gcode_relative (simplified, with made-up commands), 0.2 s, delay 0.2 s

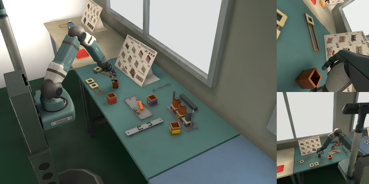R 564 321 935, 26 -18 -95, 57 82 0, 37, tips 15 11 124, 15 82 125, 6 44 74. Base. Camera -70 -1201 1994, 39 71 -59, 87 -49 -1

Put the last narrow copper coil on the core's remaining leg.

G91 G1 X0.5 Y0.2 Z-10.8
